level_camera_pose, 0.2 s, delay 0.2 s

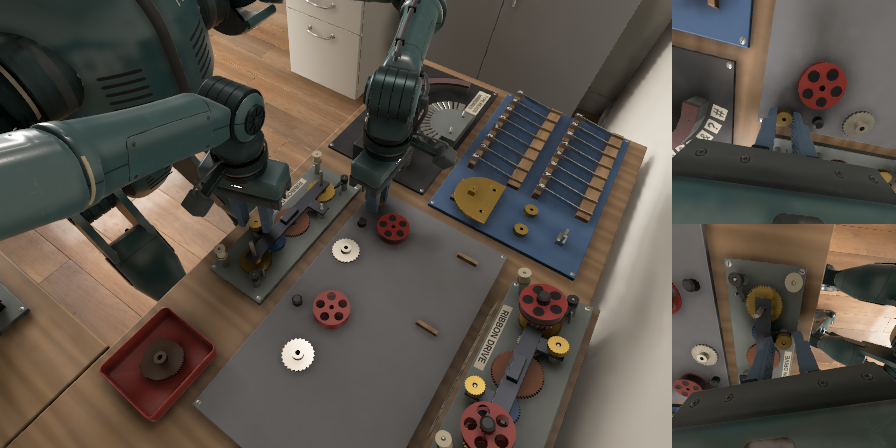R -111 512 370, 0 100 0, -96 0 28, 28. L 80 535 433, 0 100 1, -57 1 -82, 20. Base. Camera 550, 2 81 58, 100 -2 0
R472628342500600500404500528028 L520634358500600501443501418020 B500500500

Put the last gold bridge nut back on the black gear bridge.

R472628343500600500400500499028 L520634358500600501443501418000
